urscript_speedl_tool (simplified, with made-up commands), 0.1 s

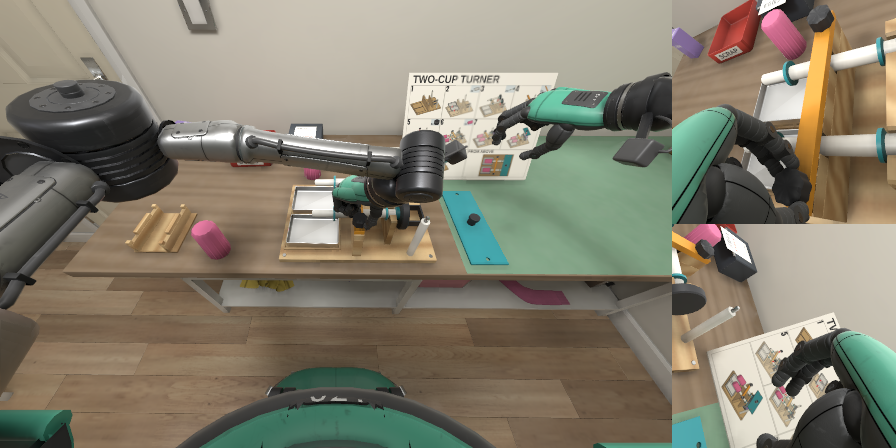R 352 252 399, 6 91 41, -69 -26 68, 41, tips 15 19 124, 24 75 126, 6 75 126, -10 40 66, -22 39 60. L 51 356 300, 1 100 -1, 55 -1 -83, 28, tips 15 -25 125, 24 -67 126, 6 -69 125, -10 -40 66, -21 -39 60. Base. Head 0 46. Camera 495, 0 78 62, 100 0 0

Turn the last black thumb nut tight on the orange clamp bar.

right: speedl(in_tool([0.000, 0.000, 0.000, 0.00, 0.00, 0.00]), a=5)
right: rq_move(146)
right: set_thumb([0.000, 0.000, 0.000])
right: set_index([0.000, 0.000, 0.000])
right: set_middle([0.000, 0.000, 0.000])
right: set_ring([0.000, 0.000, 0.000])
right: set_little([0.000, 0.000, 0.000])
left: speedl(in_tool([0.003, 0.004, 0.004, -0.01, -0.01, 0.99]), a=5)
left: rq_move(226)
left: set_thumb([0.000, 0.000, 0.000])
left: set_index([0.000, 0.000, 0.000])
left: set_middle([0.000, -0.032, 0.001])
left: set_ring([0.000, 0.000, 0.000])
left: set_little([0.000, 0.000, 0.000])
set_base([0.000, 0.000, 0.00])
set_head([0.00, 0.00])
